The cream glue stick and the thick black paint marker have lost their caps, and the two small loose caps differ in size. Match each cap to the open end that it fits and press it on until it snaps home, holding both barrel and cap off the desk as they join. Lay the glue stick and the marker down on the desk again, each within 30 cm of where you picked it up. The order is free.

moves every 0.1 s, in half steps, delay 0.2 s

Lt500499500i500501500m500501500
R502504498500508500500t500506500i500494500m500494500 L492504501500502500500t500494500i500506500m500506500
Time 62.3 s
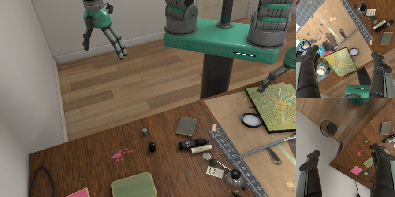C541 R455602436500600500590500457126t500425646i512574647m488574647e490518486 L591612379500600500410500543126t500575645i512426647m488426647e607518435

R507510491500518500500t500512500i500489500m500489500 L482510502500506500500t500488500i500512500m500512500
R516520480500536500500t500511500i500489500m500489500 L464522502500514500500t500488500i500512500m500512500
R523530469500554500500t500509499i500490499m500490499 L444532502500520500500t500490500i500511500m500511500
R528536465500566500500t500507500i500489500m500489500 L430540504500524500500t500493500i500511500m500511500
R530540462500572500500t500506500i500489500m500489500 L424540507498526500500t500495500i500511500m500511500
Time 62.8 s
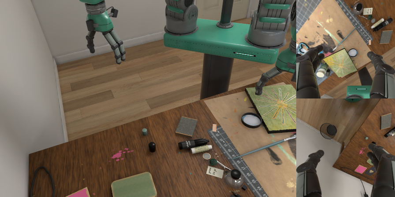C541 R458605432500600500577500436106t500438646i512561647m488561647e491521483 L583617380500600500414500551105t500562646i512440647m488440647e602520434

R532540460500574500500t500506500i500488500m500488500 L422542507498528500500t500495500i500511500m500511500
R532540460500574500500t500506500i500489500m500489500 L424544507500528502500t500494500i500511500m500511500
R530538460498574500500t500507500i500489500m500489500 L426544506500526502500t500493500i500511500m500511500
R529538458498574500500t500508500i500488500m500488500 L424542507500526500500t500492500i500512500m500512500
R529538458498574500500t500509500i500488500m500488500 L424542507500528500500t500491500i500512500m500512500
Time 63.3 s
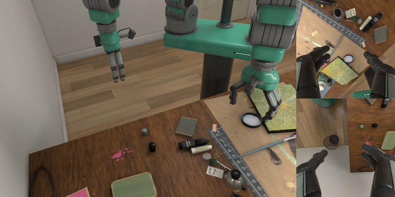C541 R466616421500600501520501402080t500447646i512544647m488544647e494529475 L563628381500600500429500570079t500553646i512456647m488456647e587528432

R529540458498574500500t500509500i500488500m500488500 L424544507500528502500t500491500i500512500m500512500
R530540460498574500500t500509500i500495500m500495500 L426546506500526502500t500491500i500505500m500505500
R530538462500574500500t500509500i500495500m500495500 L426544506498526500500t500491500i500506500m500506500
R530540462500574500500t500511500i500497500m500497500 L424540505498526500500t500489500
R530542460498574500500t500501500i500498500m500498500 L424542505500526502500t500499499i500502499m500502499
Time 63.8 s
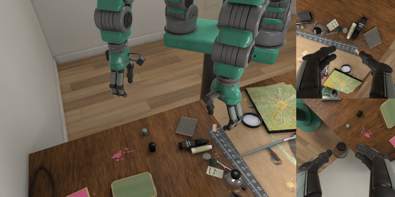C541 R474626410500600501454500411054t500460646i512531647m488531647e496538466 L543640383501600500449500586053t500540646i512469647m488469647e572539430

R530540460498574500500t500509498i500491498m500491498 L424544507500528502500t500491498i500508498m500508498
R530540462498574500500t500503500i500499500m500499500 L426544506500528502500t500496500i500501500m500501500
R526544467500574500500t500505500 L430548506498526502500t500495500
R521548473500572500500t500506499i500497499m500497499 L438554505498524500500t500496500i500501500m500501500
R516542480498558500500t500502500i500501500m500501500 L454548505500520500500t500498500i500498500m500498500
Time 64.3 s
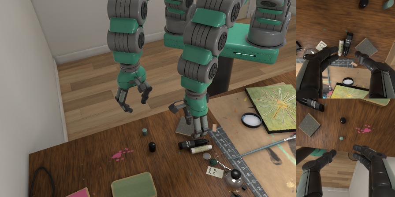C541 R482638400500600501408500460041t500469645i512527647m488527647e498548457 L523652385500600500472500596039t500531645i512474646m488474646e557551428

R509530491498538500500 L476536503500514502500t500499500
R504518496498522500500 L492522499500508502500
R500508498500510500500 L498510498
Ri500501500m500501500
hold
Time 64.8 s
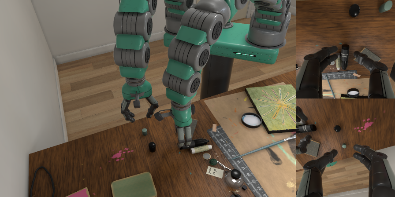C541 R484645397500600500400500492039t500471645i512527646m488527646e499552454 L517660386500600501483499599039t500529645i512472646m488472646e552559427

hold
L500500500
L500508500
L500518500
L500532500
L500540500
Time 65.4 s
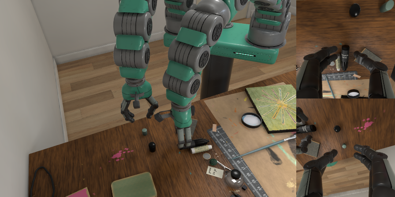C541 R484645397500600500400500492040t500471645i512528646m488528646e499552454 L517662386500600500483500599039t500529645i512472646m488472646e552560427

L500538500
L500532500
L500524500
L502516500
L502508500
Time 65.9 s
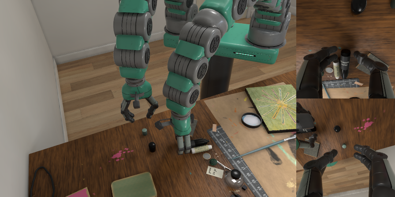C541 R484645397500600500400500492040t500471645i512528646m488528646e499552454 L517671385500600501483500598039t500529645i512472646m488472646e551566425

hold
L500502502t500498500i500502500m500502500
Lt500495500i500504500m500504500
Li500504500m500504500
L500500500t500495500i500504500m500504500
Lt500496500i500504500m500504500
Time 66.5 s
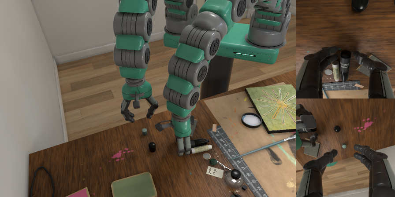C541 R484645397500600500400500492040t500471645i512528646m488528646e499552454 L517672386500600500483500599034t500526645i512475646m488475646e551566425

Lt500496500i500504500m500504500
Lt500496500i500504500m500504500
Lt500496500i500504500m500504500
Lt500501500i500504500m500499500
Lt500501500i500504500m500499500
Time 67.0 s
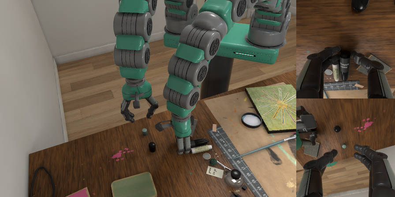C541 R484645397500600500400500492040t500471645i512528646m488528646e499552454 L517672386500600500483500599023t500520645i512480646m488479646e551566425

Li500504500
Li500504500
Li500504500
Li500504500
Li500504500
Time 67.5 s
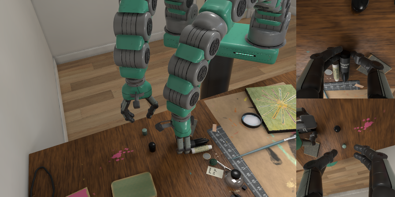C541 R484645397500600500400500492040t500471645i512528646m488528646e499552454 L517672386500600500483500599022t500521646i512486646m488478647e551566425

Li500504500
Li500504500
Li500505500
Li500505500
Lt500499500i500500499m500501500
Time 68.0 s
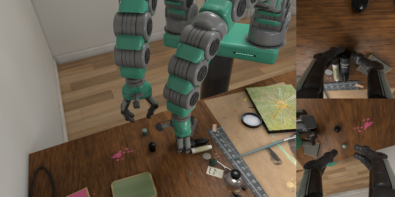C541 R484645397500600500400500492040t500471645i512528646m488528646e499552454 L517672386500600500483500599019t500521645i512491646m488478647e551566425

Lt500491497i500505497m500507498
Lt500498500i500502500m500502500
Lt500499500i500499501
Lt500493498i500503499m500508498
Lt500484493i500509495m500514495
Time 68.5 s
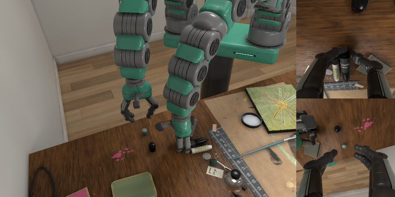C541 R484645397500600500400500492040t500471645i512528646m488528646e499552454 L517672386500600500483500599014t500519645i512496645m488479647e551566425

Lt500481492i500512494m500516494
Lt500484492m500517493
Lt500485493i500505498m500521492
Li500502500m500522492
hold
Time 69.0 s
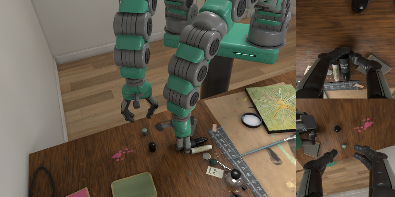C541 R484645397500600500400500492040t500471645i512528646m488528646e499552454 L517672386500600500483500598006t500514643i512503642m488478647e551566425

hold
L500488500
L500476500
L500460500500496502500
L500452500500488504500t500485494m500523492
L502460498505468509500
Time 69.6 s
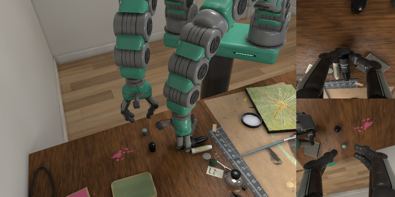C541 R484645397500600500400500492040t500471645i512528646m488528646e499552454 L517668386500600500483500598006t500514644i512504642m488478647e552563426

L504478500510448515500
L506488499514440517500
L506490499516438514500
L506490499520440514500i500501500m500524491
R502502498 L506490499520440514500
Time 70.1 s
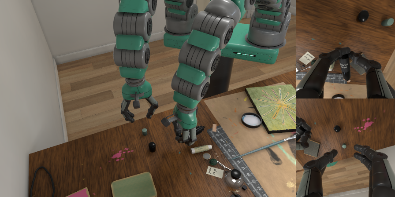C541 R484645397500600500400500491040t500471645i512528646m488528646e499552454 L517661386488599506447489584006t500514644i512504643m488478647e560557423

R505508493 L508492501522440514500
R511516487 L510494501525442511500
R519528476 L512496501527442511500
R528540465 L512496503529442509500
R532544460 L512498503531444509500
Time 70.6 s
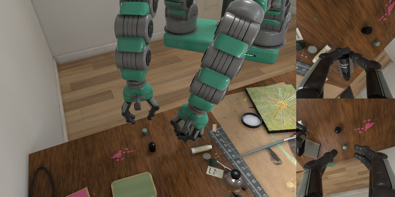C541 R485647395500600501400500491040t500471645i512528646m488528646e499556452 L519659386471595514414468540006t500514644i512504643m488478647e571557418

R530542460 L512500501531446509500
R521534471e500544482 L514500500533446506500i500499500m500524490
R512518483e499528492 L512500501535446506500
R507510493 L512502499539448506500
R504506498 L512502501541450505500
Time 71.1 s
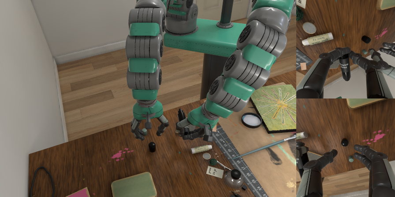C541 R492657386500600500400500491040t500471645i512528646m488528646e500568445 L522658387456587521411459482006t500514644i512503643m488478647e582559413

L512504501541450503500
R500500500 L512506501542452501500
L512506501544454501500
L512506501542458501500
L512506501532470502500
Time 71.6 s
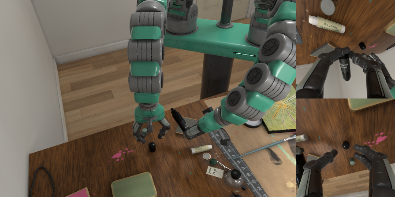C541 R493658385500600500400500492040t500471645i512528646m488528646e500569445 L525659387441576528433474431006t500514644i512503643m488478647e592566408

L512504501520482502500
L506502501510492501500
hold
hold
Li500499501m500525489
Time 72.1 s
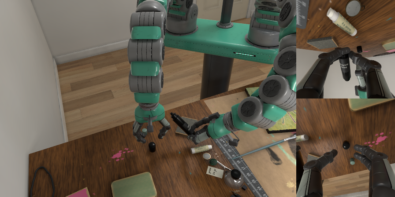C541 R493658386500600500400500492040t500471645i512528646m488528646e500569445 L527660387435569531449490415006t500514644i512503643m488478647e597569406

R500502500
R500510500
R500520500
R500532500
R500540500
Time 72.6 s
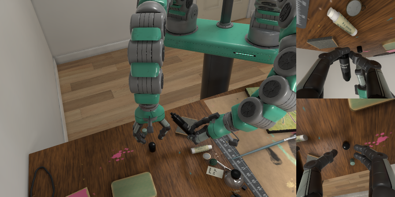C541 R493660385500600500400500492040t500471645i512528646m488528646e500570445 L527660387435569531448490415006t500514644i512503643m488478647e597569406

R500538500
R500532500
R500522498
R500514498 Li500498502
R500508500
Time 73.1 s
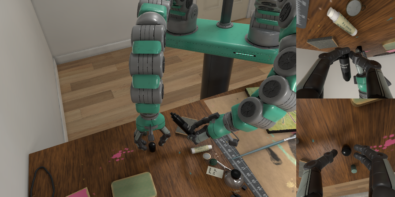C541 R493669386500600501400500492040t500471645i512528646m488528646e500576443 L527660387435569531448490415006t500514644i512503643m488478647e597569406

hold
hold
Rt500503500i500497500m500497500 Lt500486494i500499500m500525489
Rt500505500i500495500m500495500
hold
Rt500505500i500495500m500495500
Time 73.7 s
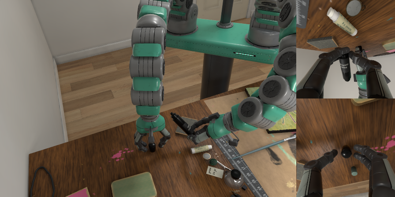C541 R493670386500600500400500492035t500473645i512526646m488526646e500576443 L527660387435569531448490415007t500514644i512502644m488479647e597569406

Rt500505500i500495500m500495500
Rt500505500i500495500m500495500
Rt500505500i500495500m500495500
Rt500505500i500495500m500495500
Rt500505500i500495500m500495500
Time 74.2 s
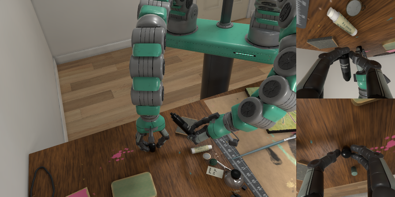C541 R493670386500600500400500492021t500481645i512519646m488519646e500576443 L527660387435569531448490415007t500514644i512502644m488479647e597569406

Rt500501500i500499500m500499500
Rt500508497i500494498m500495498
Rt500516493i500489495m500489495
Rt500520490i500485493m500485493
Rt500519491i500485494m500486494
Rt500519491i500484494m500486495
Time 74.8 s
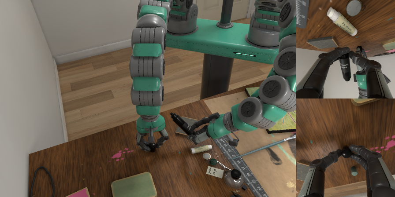C541 R493670386500600500400500492015t500484645i512517646m488516646e500576443 L527660387435569531448490415007t500514644i512502644m488479647e597569406

hold
hold
R500488500
R500474500
R500456500498502498500
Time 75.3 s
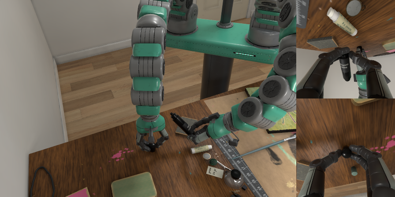C541 R493669386500600500400500492015t500484645i512517646m488516646e500575443 L527660387435569531448490415007t500514644i512502644m488479647e597569406

R500442500497504494500
R498438502494510487500
R499446506491518477500
R501452512491520473500
R502454518493520471500
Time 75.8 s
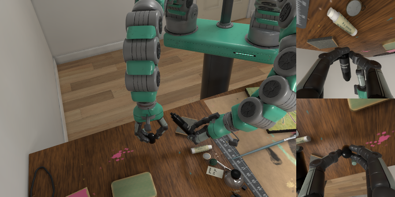C541 R493656386509599495400509499015t500484645i512517646m488516646e497564448 L527660387435569531448490415007t500514644i512502644m488479647e597569406

R504454522492520469500
R505460526492522469500
R507458525492520469500
R507462529496518468500
R507462529496518468500
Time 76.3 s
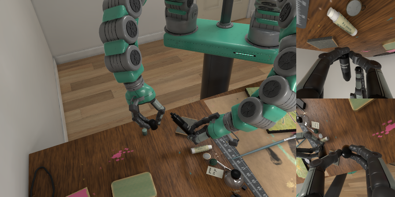C541 R495644392534593483408536516015t500484645i512517646m488516646e488552458 L527660387435569531448490415007t500514644i512502644m488479647e597569406

R507462529498518468500
R507460527498518468500
R511468527500516468500
R524486519501512472500
R533502508500510478500
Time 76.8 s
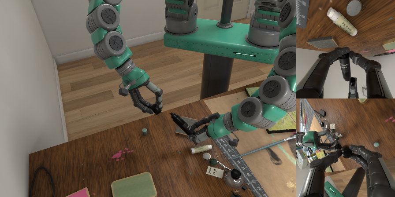C541 R498634399555579473426561528015t500484645i512517646m488516646e479546468 L527660387435569531448490415007t500514644i512502644m488479647e597569406

R530514499
R520516496
R509510495500500500500
hold
hold
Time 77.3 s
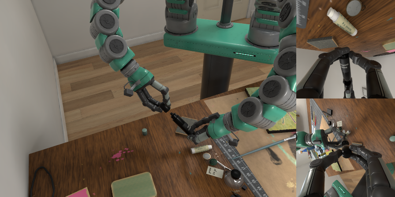C541 R504636399562573471434568531015t500484645i512517646m488516646e478548469 L527660387435569531448490415007t500514644i512502644m488479647e597569406

hold
R502500498t500526486i500477490m500479491
R504504496502498498500t500528485i500476489m500478490
R507508493i500475489m500478490
R509510493502498498500
R509510495
R506508497
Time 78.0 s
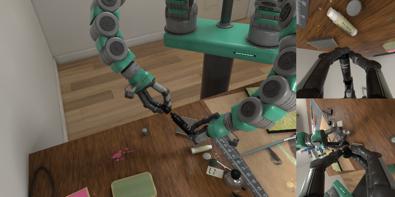C541 R505636398563573472434569531014t500484644i512516646m488515646e478550467 L527660387435569531448490415007t500514644i512502644m488479647e597569406

R504504500
hold
hold
Lt500487494i500498501m500525488
hold
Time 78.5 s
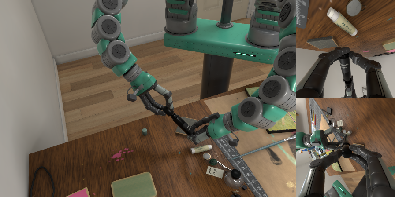C541 R506638397563572472435569531014t500484644i512516646m488515646e479551466 L527660387435569531448490415007t500514644i512502644m488479647e597569406

R502502502
R502504502
R504504500
R504504498
R504504498
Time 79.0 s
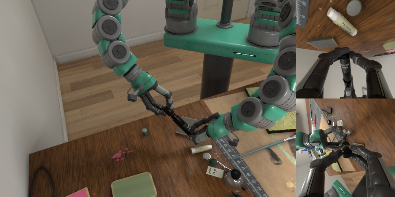C541 R507638398563572472435569531014t500484644i512516646m488515646e479551466 L527660387435569531448490415008t500515644i512501644m488480646e597569406

R504504500
R504504500
hold
hold
R500500500
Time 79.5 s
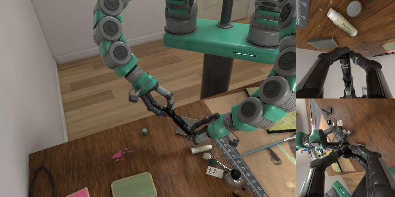C541 R507639397563572472435569531014t500484644i512516646m488515646e479551466 L527660387435569531448490415008t500515644i512501644m488480646e597569406

R496498500
R492494503
R490490503
R492490503
R494494503
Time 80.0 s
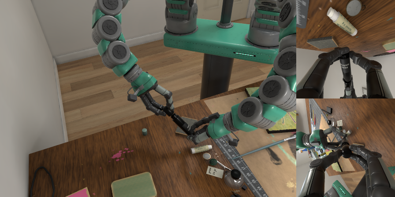C541 R506637398563572472435569531014t500484644i512516646m488515646e478550466 L527660387435569531448490415008t500515644i512501644m488480646e597569406

hold
hold
hold
R500496500
R500496498502498502500
R504500498 Li500500501m500524490
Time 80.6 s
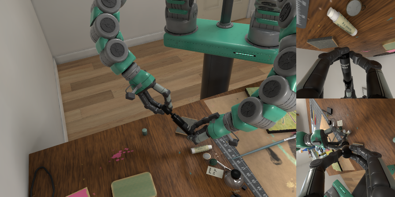C541 R505636398563572472435569531014t500484644i512516646m488515646e478550467 L527660387435569531448490415008t500515644i512501644m488480646e597569406

R506506497
R506506497
R504504498
hold
Li500500499
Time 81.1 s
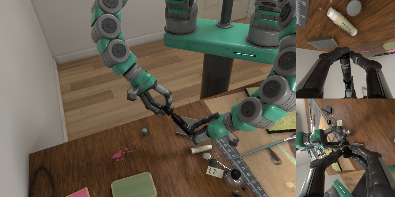C541 R506637397563573473434568531014t500484644i512516646m488515646e479550466 L527660387435569531448490415008t500515644i512502645m488480646e597569406

hold
hold
R502502500
R504502498
R504504498
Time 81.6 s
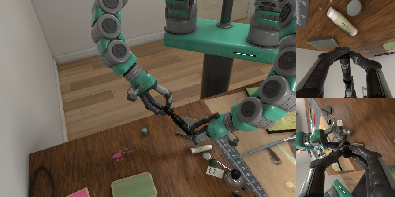C541 R506637397563573473434568531014t500484644i512516646m488515646e479550466 L527660387435569531448490415008t500515644i512501644m488480646e597569406

R506506497
R506506497
R504504498
hold
hold
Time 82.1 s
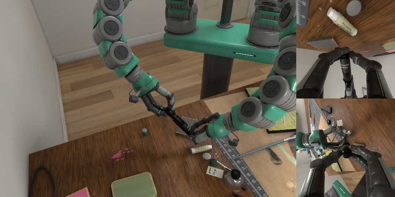C541 R508639397563573474434568531014t500484644i512516646m488515646e480551465 L527660387435569531448490415008t500515644i512501644m488480646e597569406

R504506500
R506512499498502502500
R508512497
R510510497 L500498500
R509510495 L498496502
R507510495 L494494503
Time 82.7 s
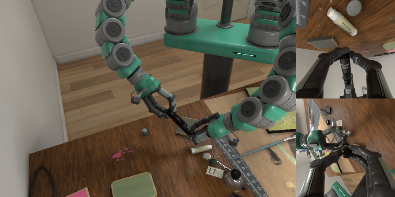C541 R509641396562573472434568531014t500484644i512516646m488515646e481552464 L527660387435569531448490415008t500515644i512501644m488480646e597569406

R510510497 L491490505
R514512496 L487486506500500500500
R516514496t500528485i500476490 L487486506t500483492i500508495m500517495
R518518496 L487486508
L485486508
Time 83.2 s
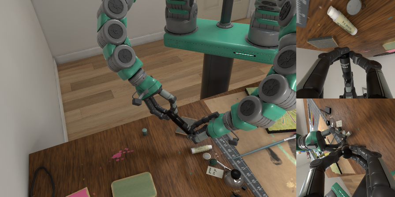C541 R510641396562574472433568531014t500485644i512517646m488515645e481552464 L527659387435570531449490415008t500515644i512501644m488479646e596568406

R517518494 L487488508
L489488507
R518514496
R516512496 L491492505
R512510499 L493496505
